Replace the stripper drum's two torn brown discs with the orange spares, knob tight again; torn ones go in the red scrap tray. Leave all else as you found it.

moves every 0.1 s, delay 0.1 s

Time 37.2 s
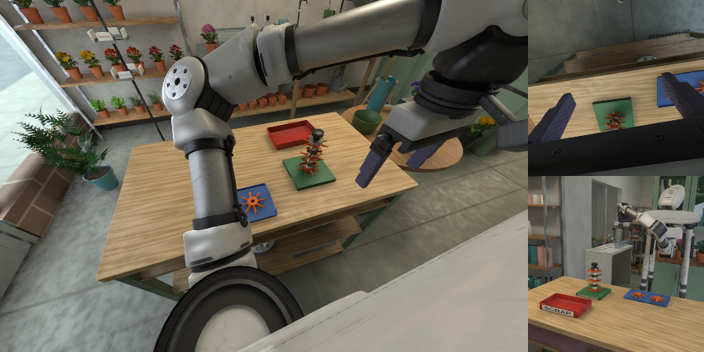C548 R554559309501600500407500463110e472532327

hold
B500498500
B499492500
B497483500
B496474500
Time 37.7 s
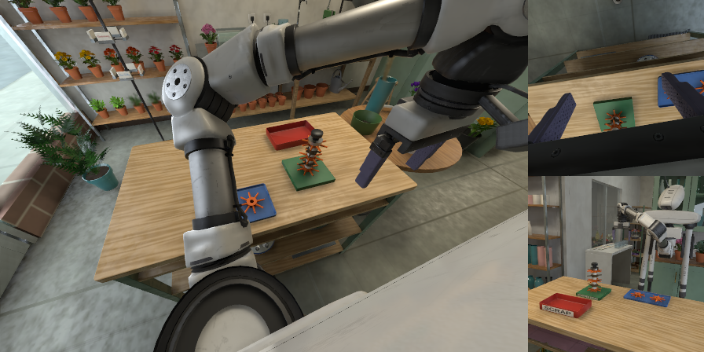C548 R555558309501600500407501463110e472532327

B496468500
B495464500
B494462500
B494461499
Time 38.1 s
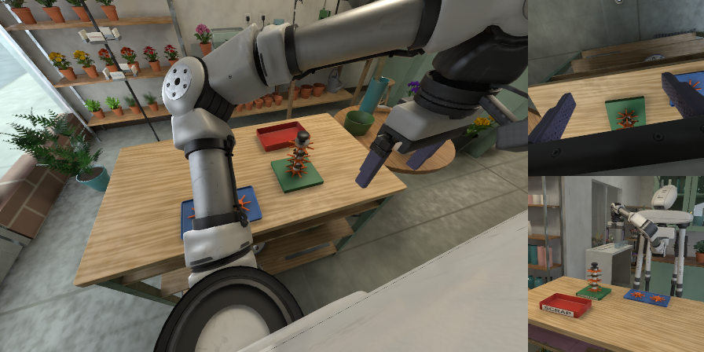C548 R555559309501600500407501463110e472532327

B495463499
B496466500
B496472500
B497479500
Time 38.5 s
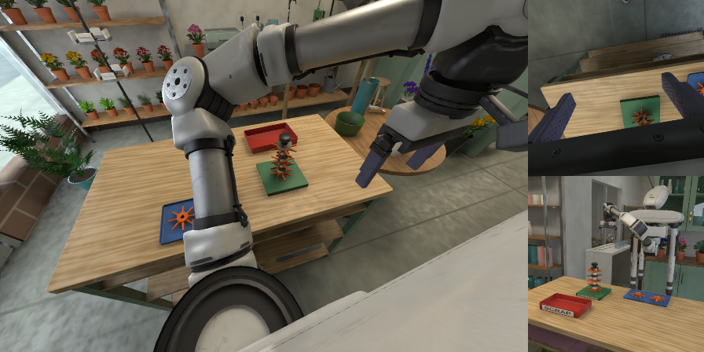C548 R554559309501600500407500463110e472532327

B498488500
hold
hold
hold
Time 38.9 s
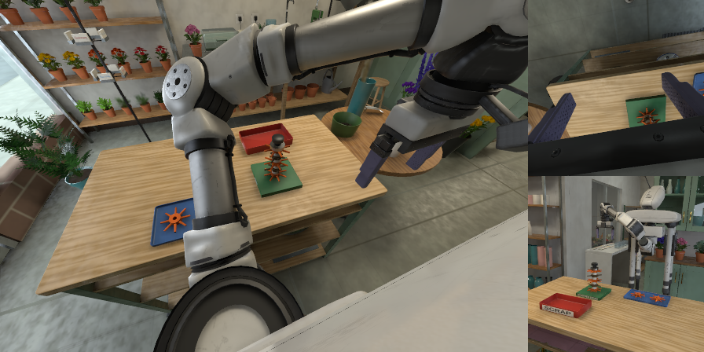C548 R555559309501600500407500463110e472532327

hold
hold
R494502509500501500500
R487504520500503501500
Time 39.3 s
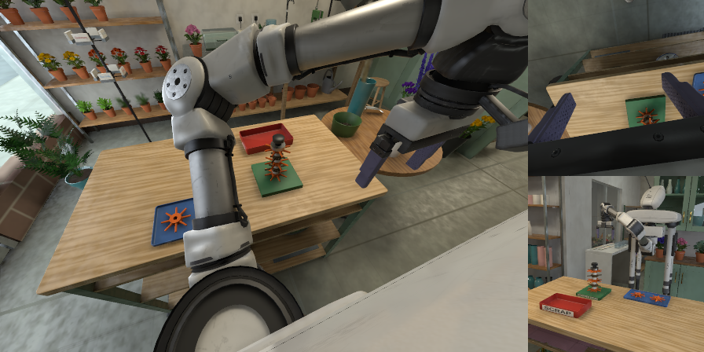C548 R554559311501600500407501464110e471533328

R479506532500505501500
R474508539500506500500
R472509542500507500500e469512495
R472509543500507500500e468499486
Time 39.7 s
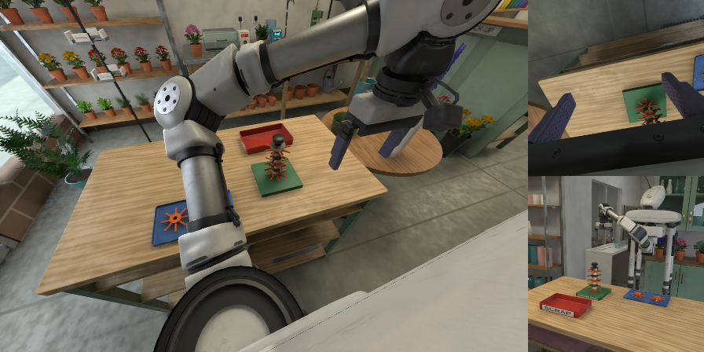C548 R544562326500600499404500472110e461540328

R472508543500507501500e471497485
R472508543500507500500e477505491
R472508544500507500500e479502490
R471509543501507500500e483503492
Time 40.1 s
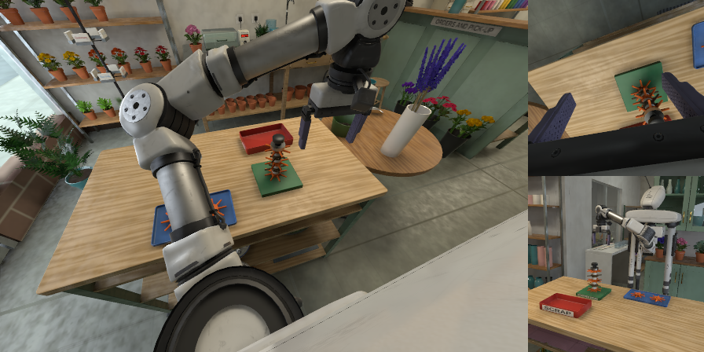C548 R531566344500600499402500482110e451540323

R472508543501507500500e487506495
R473509543500507500500e490501494
R472509543500506501500e492500495
R473508541501506500500e495505499
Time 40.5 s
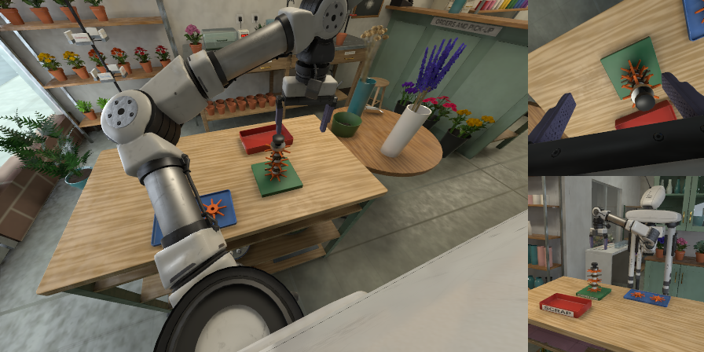C548 R519569362500600499400500491110e446542320

R478506534501505500500
R484505525501504500500
R493502513
R498501504
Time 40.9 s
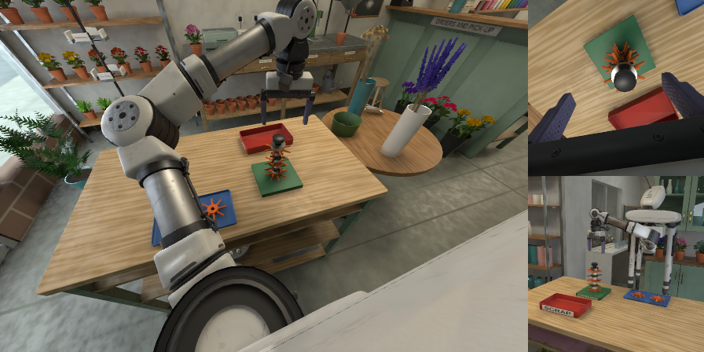C548 R512571373500600500400500497110e445544321

hold
hold
R499507504500500500460
R497516508500499500460
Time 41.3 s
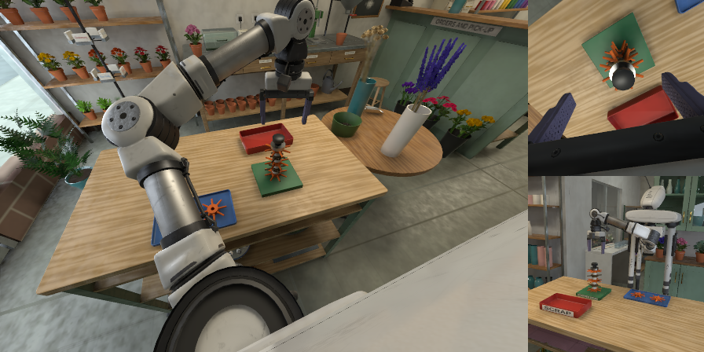C548 R511572373500600500400500497110e445545321

R495526511500499500460e496510502
R494533512500498500500e494504498
R496535508e493504497
R499533503500500500467e494508499
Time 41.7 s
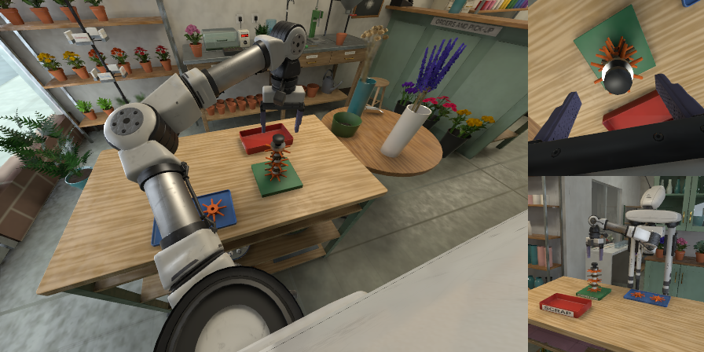C548 R509585378500600500400500495080e443548321

R500525500
R500516500
R500508500
hold
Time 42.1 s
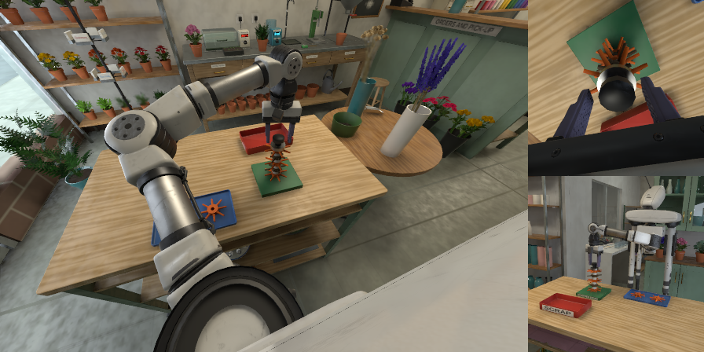C548 R509593378500600500400500495062e442551321

hold
R500500500500500500460
R500500500500500500460
R500500500500500500460
hold
R500499500500500500460
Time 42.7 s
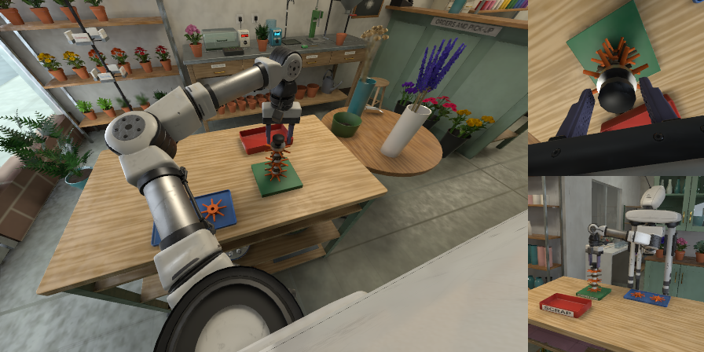C548 R509593378500600500400500495044e442551321

R501499500500500500460
hold
hold
R501499500501477500500
R501499500501455500500
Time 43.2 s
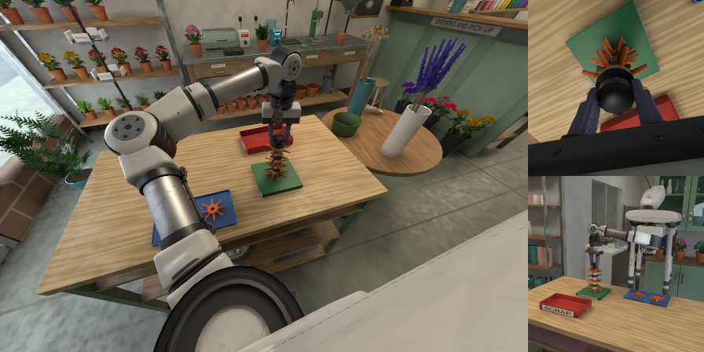C548 R509593378500600500400500493039e442550321

R501499500501444500500
R501499500501443500500
R501499500501443500500
R501499500501444501500
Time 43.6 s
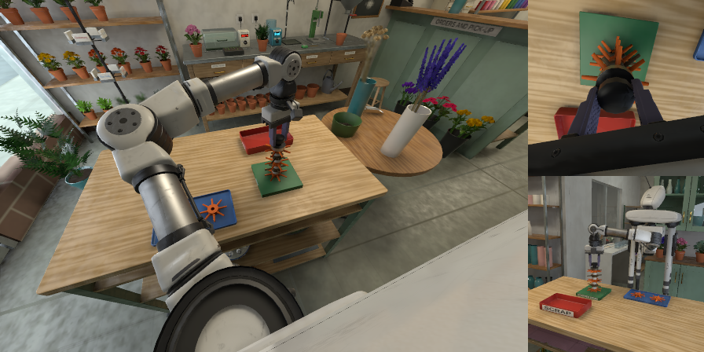C548 R509593378500600499435500424039e442545319

R501498500501444501500e502495499
R501498500501443501500
R502498500501443501500e502495499
R502498500501443501500e501500501
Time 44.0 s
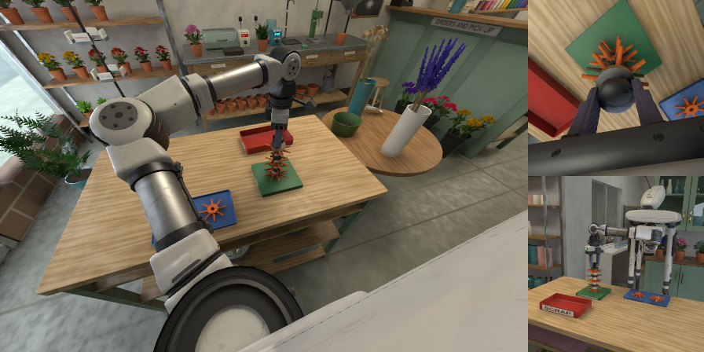C548 R509593378500600499511499401039e442542318

R502498500501444501500
R501498501501444501500e501501501
R501498501501443501500e501501501
R501497501501443501500e502497500
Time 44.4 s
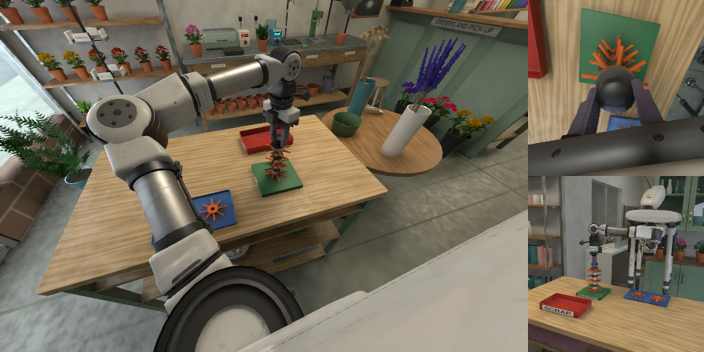C548 R509593378501600499579499439039e442544319

R501497501501443501500e502498501
R501497501501444501500
R501497501501444502500e502501502
R501497501500443502500
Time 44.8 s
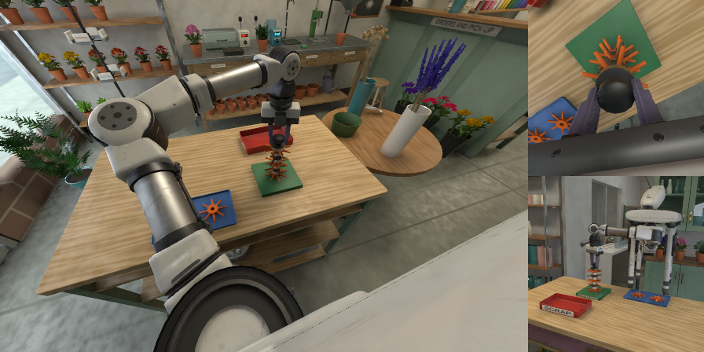C548 R509593378501600500599499516039e442543318

R501497501500443502500e504495500
R501497501500443502500e503499502
R501496501500443502500
R501496501500444502500e504497501
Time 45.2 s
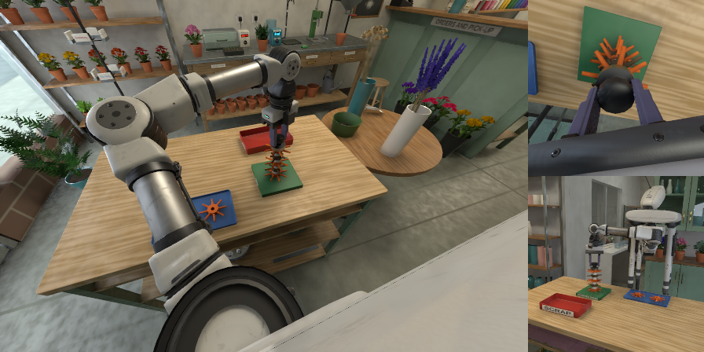C548 R509593378501600500556499583039e442543318

R501496500500444502500e504500502
R501496500500447501500e503496500
R501496500499466501500
R501496500499486500500
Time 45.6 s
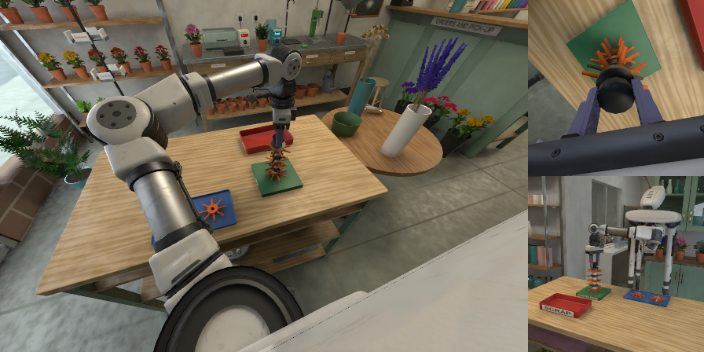C548 R509593378500600500484500599039e442542318

hold
hold
R501496500500500500513
hold
hold
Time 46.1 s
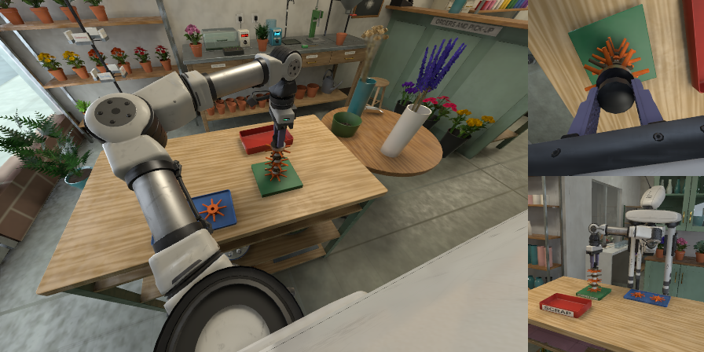C548 R509593378500600500478500598039e442541318

hold
hold
hold
R500500500499504500500
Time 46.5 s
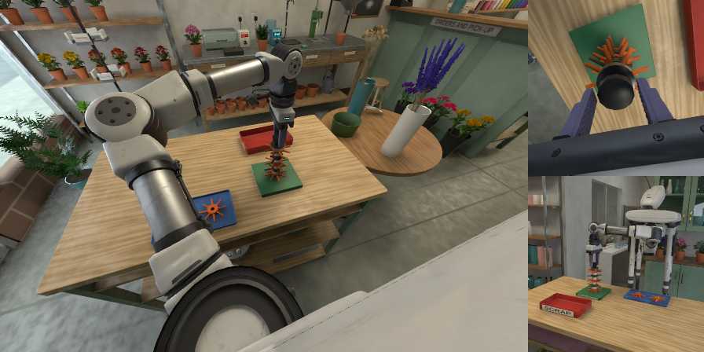C548 R510592378500600500478500598052e443541318

R500500500499522500500
R500500500500543500500
R500501500500553500500
R500501500500555500500
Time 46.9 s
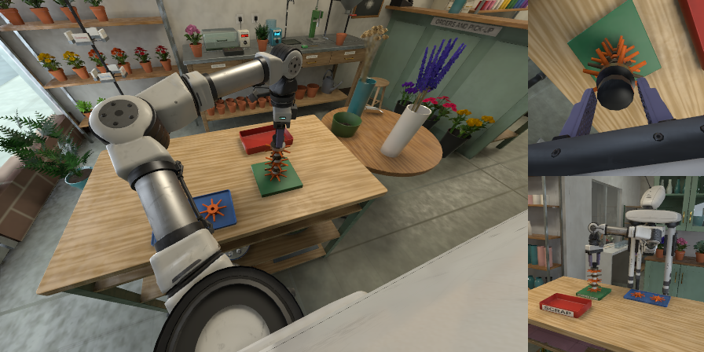C548 R510592378500600500519500598052e442545319

R500500500500556500500
R500500500500556500500
R500500500499555500500
R500501500499555500500e500514505
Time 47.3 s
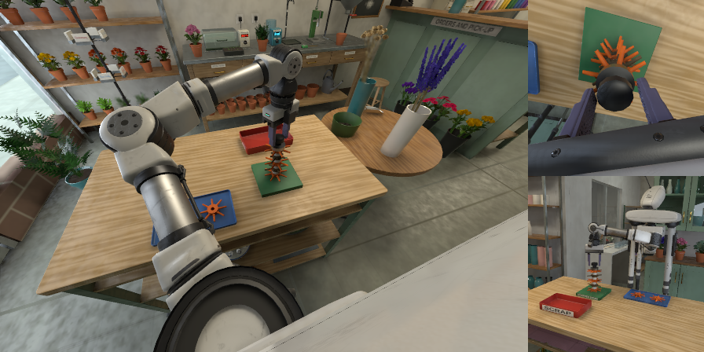C548 R510592378500600500584500554052e442550321

R500501500500556500500e500508503
R500500500500556500500e500499500
R500500500500555500500
R500500500499555500500e500503501
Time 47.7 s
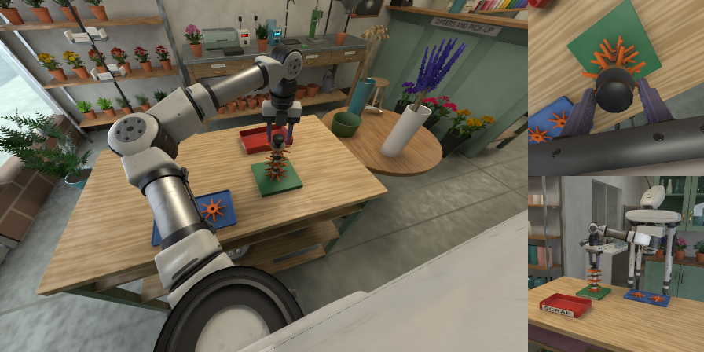C548 R510592378500600500597500477052e442552322

R500501500499556500500e500498499
R500500500499556500500
R500500500500555499500
R500501500500555499500e500497499
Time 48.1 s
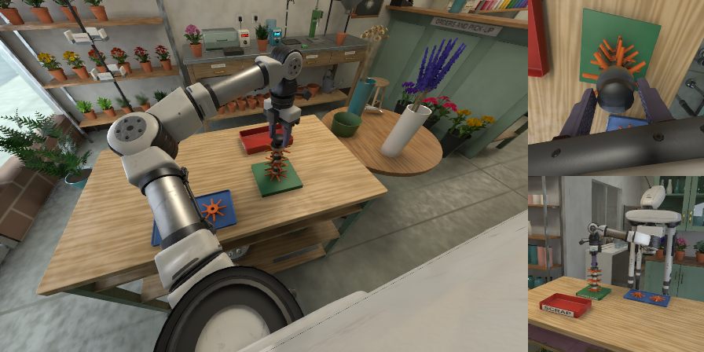C548 R510592378499600500551500414052e442553323

R500501501500556500500
R500499500500556500500
R500500500499555500500e500500500
R500501500499555500500e500493498
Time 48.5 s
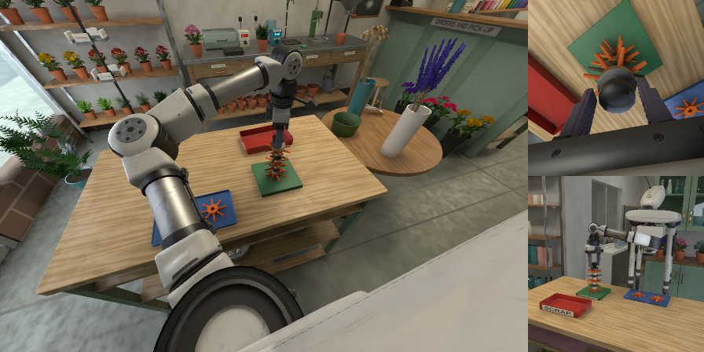C548 R510592378500600500473500404052e442553322

R500500500500556500500
R500500500500556500500e500504501
R500501500499555500500e501496499
R500500500499555500500
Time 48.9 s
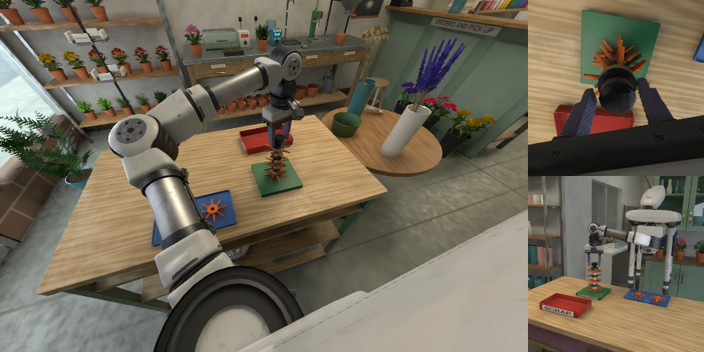C548 R510592378500600500408500462052e442552322

R500500500500556500500
R500500500500552500500
R500501500500533500500
R500500500500513500500
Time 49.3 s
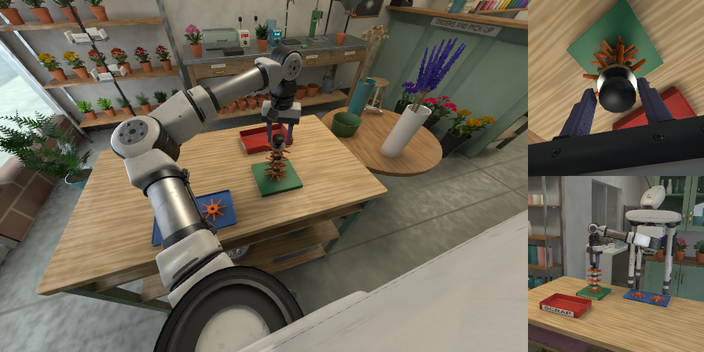C548 R510593378500600500403500526052e442555323

hold
R500500500500500500460
R500500500500499500460
R500500500500499500460
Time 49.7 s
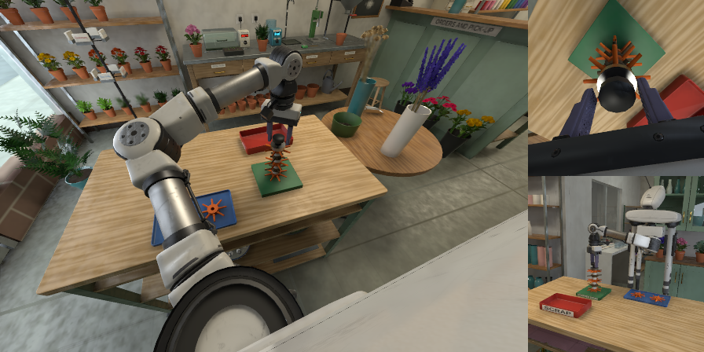C548 R510593378500600500405500531050e442555323

R500500500500500500460
R501500499500500500460
hold
hold
hold
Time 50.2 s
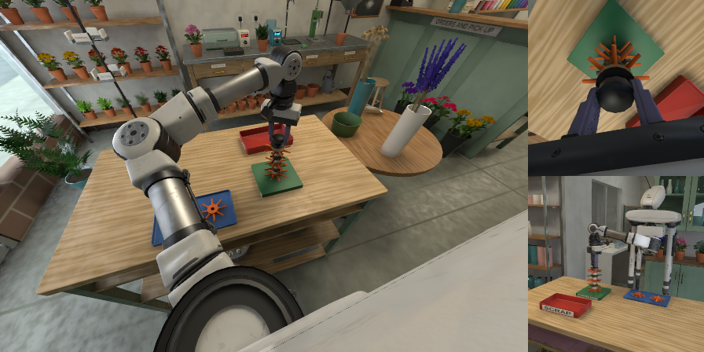C548 R509593378500600500405500530039e442555323

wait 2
R501500499500478500500
R501499499500456500500
R501499499500445500500
R502499499501444500500
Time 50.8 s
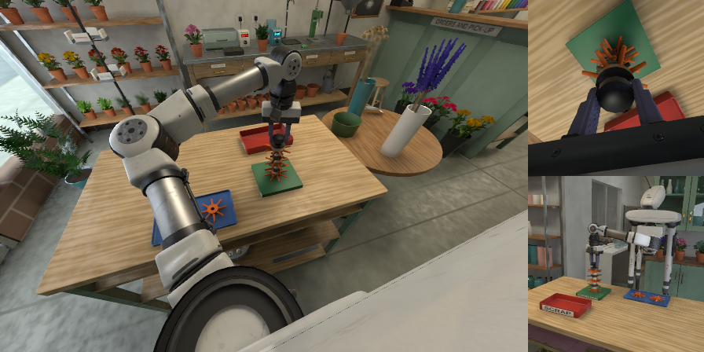C548 R509593378500600500402500481039e442552322

R502499499501444500500
R502499499501444500500
R502499500501444500500
R502499500501444501500
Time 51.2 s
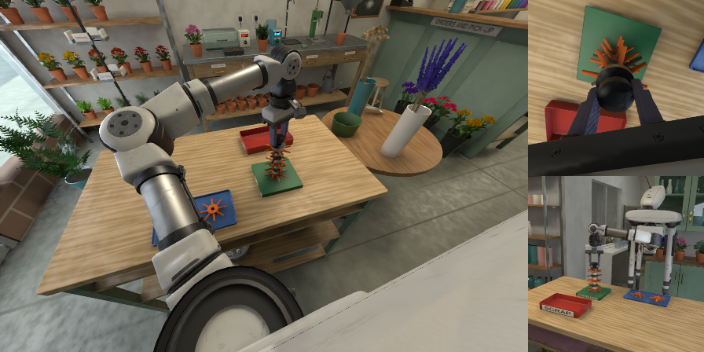C548 R509592378500600500446500416039e442547320

R502499500501443501500
R502499500501443501500e503490497
R502498500501444500500e502495499
R503498500501444500500
